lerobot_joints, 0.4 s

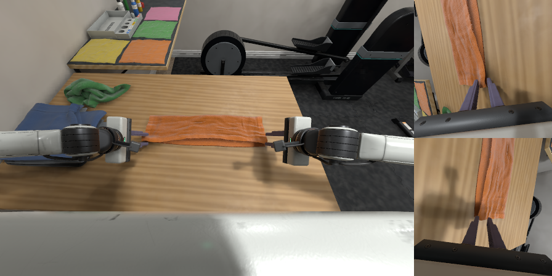R joints 76 68 -106 133 -149 58 -5, 441 -231 851, 56 11 -82, 83 -4 56, 24. L joints 87 65 -120 128 -149 52 -6, 453 240 833, 54 -11 -83, -83 4 -55, 25. Torso joints 374. Base. Head 0 57. Camera 140 0 1329, 54 0 -84, 0 -100 0
{"right_j1.pos": 75.7, "right_j2.pos": 67.6, "right_j3.pos": -105.8, "right_j4.pos": 132.7, "right_j5.pos": -149.3, "right_j6.pos": 58.3, "right_j7.pos": -5.1, "right_grip.pos": 19, "left_j1.pos": 86.8, "left_j2.pos": 64.6, "left_j3.pos": -120.1, "left_j4.pos": 127.9, "left_j5.pos": -149.2, "left_j6.pos": 51.6, "left_j7.pos": -6.1, "left_grip.pos": 19, "t1.pos": 374.0, "forward.pos": 0.0, "left.pos": 0.0, "turn_left.pos": 0.0, "pan.pos": 0.0, "tilt.pos": 57.3}

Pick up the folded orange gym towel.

{"right_j1.pos": 81.7, "right_j2.pos": 68.7, "right_j3.pos": -103.8, "right_j4.pos": 133.4, "right_j5.pos": -132.5, "right_j6.pos": 61.1, "right_j7.pos": -13.7, "right_grip.pos": 23, "left_j1.pos": 95.1, "left_j2.pos": 65.0, "left_j3.pos": -119.0, "left_j4.pos": 130.1, "left_j5.pos": -127.3, "left_j6.pos": 57.9, "left_j7.pos": -16.4, "left_grip.pos": 19, "t1.pos": 374.0, "forward.pos": -0.2, "left.pos": 0.0, "turn_left.pos": 0.0, "pan.pos": 0.0, "tilt.pos": 57.3}
